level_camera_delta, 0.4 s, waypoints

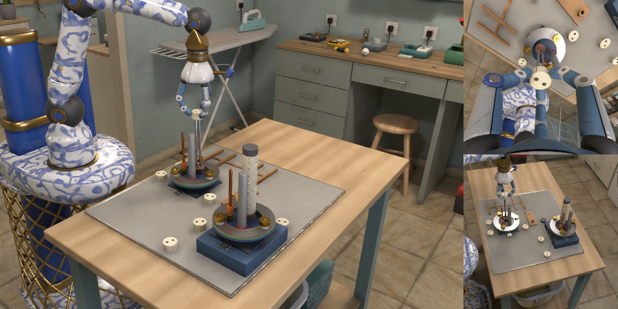R -92 462 1208, -2 100 0, -48 -1 -88, 32, tips 0 -24 146, 20 12 146, -21 12 146. Base. Camera 1538, 1 45 90, 100 -1 0

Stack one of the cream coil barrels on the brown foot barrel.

R501518500489501505485t500503499i496497498m504496498
